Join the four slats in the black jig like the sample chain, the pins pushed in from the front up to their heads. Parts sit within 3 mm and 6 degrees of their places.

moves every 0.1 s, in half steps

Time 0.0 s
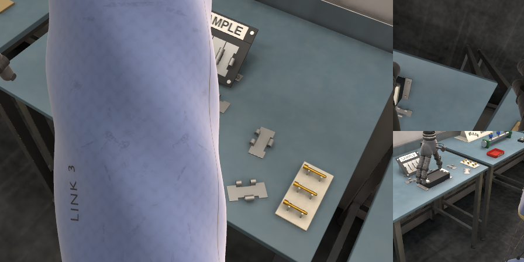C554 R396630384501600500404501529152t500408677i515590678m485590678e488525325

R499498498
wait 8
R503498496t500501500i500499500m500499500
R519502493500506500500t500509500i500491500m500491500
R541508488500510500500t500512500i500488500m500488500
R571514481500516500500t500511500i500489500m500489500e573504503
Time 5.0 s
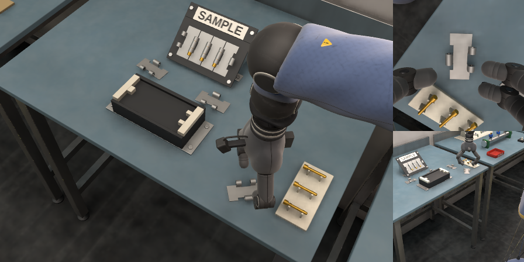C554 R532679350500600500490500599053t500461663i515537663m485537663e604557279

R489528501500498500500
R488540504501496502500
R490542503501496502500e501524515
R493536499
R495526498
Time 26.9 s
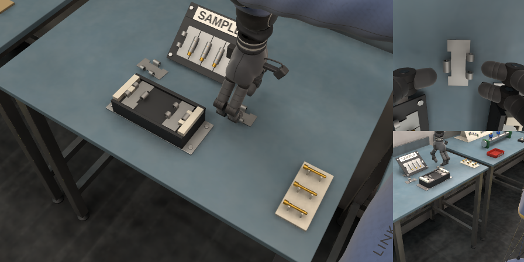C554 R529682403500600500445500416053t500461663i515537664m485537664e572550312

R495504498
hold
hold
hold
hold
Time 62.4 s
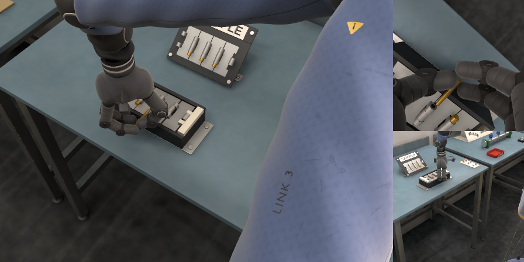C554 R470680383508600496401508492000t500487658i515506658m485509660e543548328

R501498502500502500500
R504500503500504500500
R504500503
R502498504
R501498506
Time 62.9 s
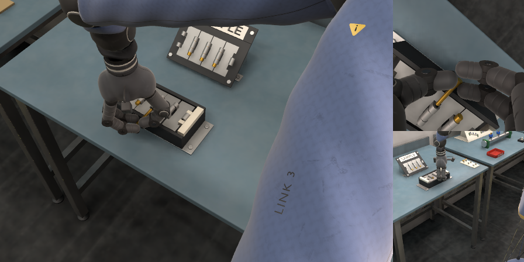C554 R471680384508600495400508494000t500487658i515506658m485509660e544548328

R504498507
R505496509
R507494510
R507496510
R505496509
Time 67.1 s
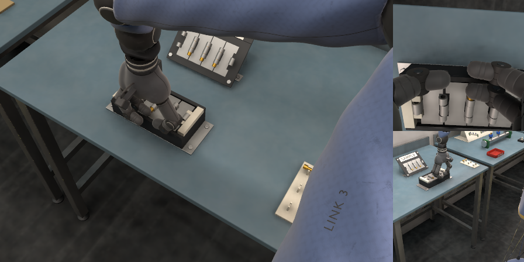C554 R477679386501600500416501554020t500478658i515520660m485521660e558555325

R518464491499508498500m500501500
R548464484499518498500e535482468
R580470477497526499500e559488454
R608480469496532500500e581502443
R619490468496538500500e586512440
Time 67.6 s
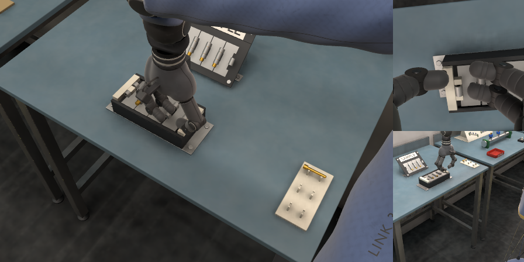C554 R493672381501600499427502568023t500477658i515522660m485522660e571552314

R620494467496540500500e584512436
R621496465496540500500e567486429
R621498465496540500500e561484426
R619496465496540500500e566504428
R622500466496538500500e570522430
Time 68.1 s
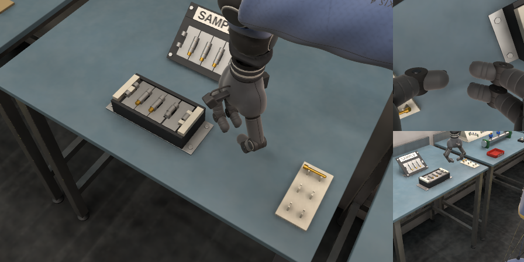C554 R523671373499600495454504589023t500477658i515522660m485522660e591551294

R622502466496538500500e565524430
R610508468496536500500e557528439
R594516472497530499500e548528448
R575524479497524499500
R554532483497518499500
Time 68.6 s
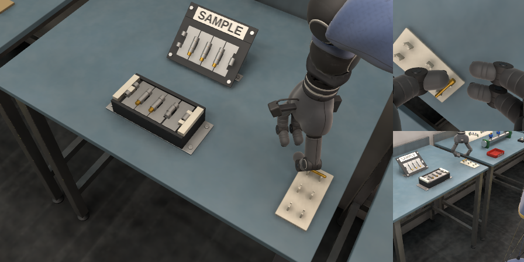C554 R554675364495600493486506599023t500477658i515522660m485522660e606557277

R533534490499512498500
R517530494
R505516497
hold
hold
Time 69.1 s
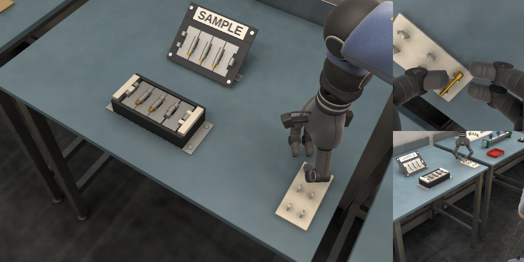C554 R560682363495600493491507599023t500477658i515522660m485522660e609562275

R496498497500502500500
R497498499
R497504499t500505500i500495500m500495500
R496512500
R497520499t500505500m500495500e498510510
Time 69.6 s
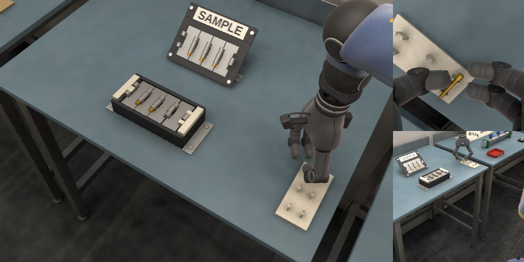C554 R559684363495600492492507599016t500480658i515519660m485519660e609563276

R498518501500502500500t500503500i500495500m500495500
R497512499t500503500i500495500m500495500
R499508498i500495500m500495500
Rt500503500i500495500m500495500
R497500499t500504500i500495500m500495500
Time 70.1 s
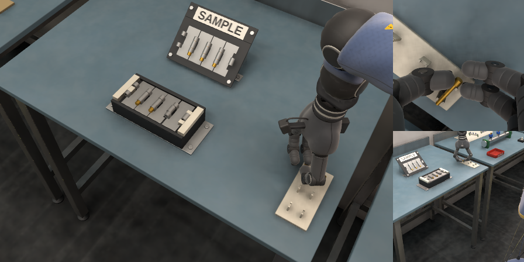C554 R560687363495600492493507599006t500484658i515513660m485513660e609564277

R496498497t500504500i500495500m500495500
Rt500504500i500496500m500496500
Rt500500499i500500499m500499499
Rt500501498i500500499m500498498
R497496499t500503497i500499498m500496497
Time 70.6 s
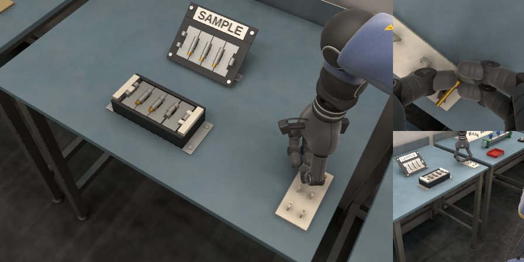C554 R559688363495600493493507599000t500487659i515508659m485510661e609565277

R497494499
R496482500t500505498i500497499
R493466499499498498500t500504498m500496498
R480448501499490498500t500504498m500495498
R460434505502478499500t500504498e476462510
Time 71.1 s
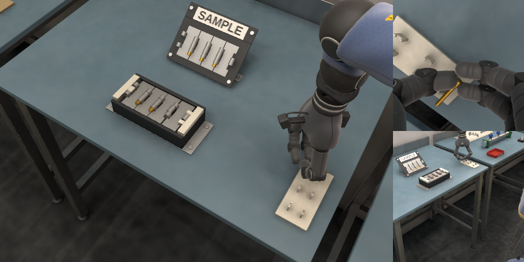C554 R559683363495600492491508599000t500487658i515506658m485510660e608561277

R431438511500464500500e461454529
R400454516499448498500e443456556
R379474519499436498500e432464573
R373488520500432500500e426472579
R370494522498430501500e421474579
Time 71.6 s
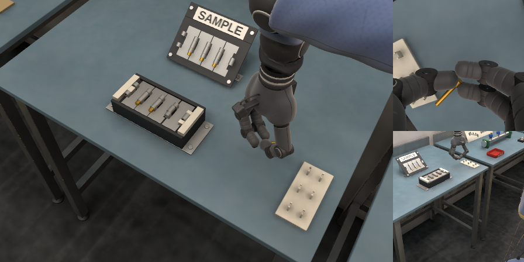C554 R532672368500600491444508583000t500488658i515505658m485510660e592550291

R371498519500428500500e415478580
R371498519500428500500e411480575
R368498519500430500500e408480570
R371498519500432500500e403482566
R374500518501432502500e403486561
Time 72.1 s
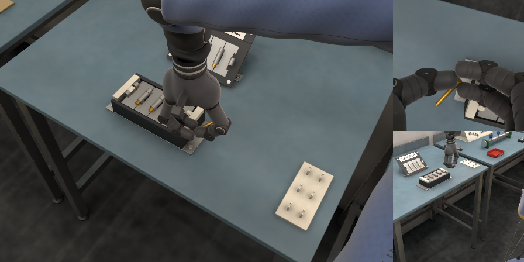C554 R499672374507599492405509531000t500488658i515505658m485510660e566542311

R388508517501438502500e415492553
R411520515501452502500e431504545
R441530508501468502500
R470534502501484502500
R489526501501494502500
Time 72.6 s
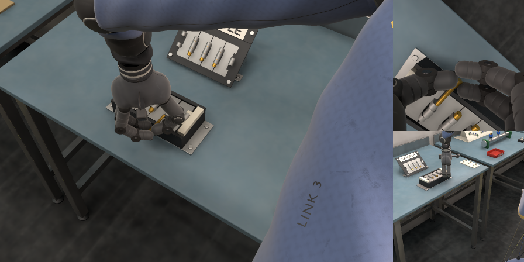C554 R478678378509600495401508493000t500488658i515505658m485510660e549543322

R496512500
hold
hold
hold
R500498500502502499500
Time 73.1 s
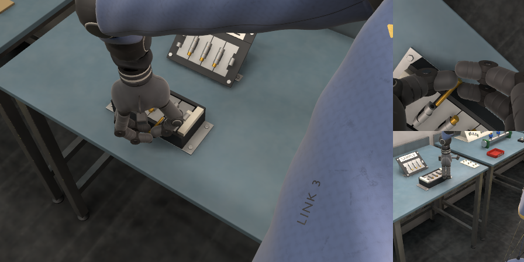C554 R478680378508600495401508492000t500488658i515505658m485510660e549544323

R504500503
R504500503500502500500
R502498504
R500498504
R501498506
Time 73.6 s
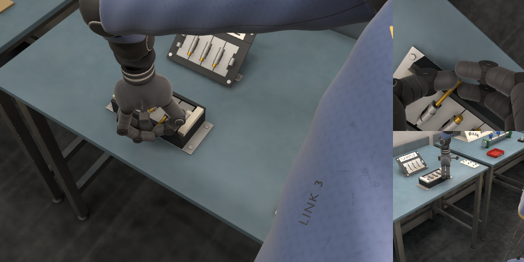C554 R479680379508600495401508493000t500488658i515505658m485510660e550545323

R501498506
R499496507
R499496507
R502496508
R502496508
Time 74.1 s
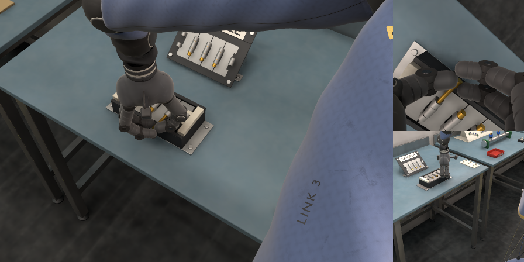C554 R480680381508600495401508493000t500488658i515505658m485510660e550545323

R503496510
hold
hold
hold
Rt500502499m500497499
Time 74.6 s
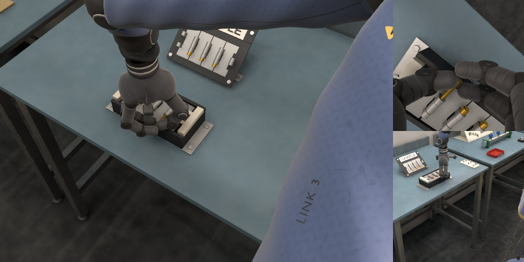C554 R481680383508600495401508493000t500488658i515505658m485510660e550545324

Rt500501500m500499500
Rt500498500i500502500m500502500
Rt500497500i500503500m500503500
Rt500496499i500505500m500504499
Rt500493500i500510501m500508500
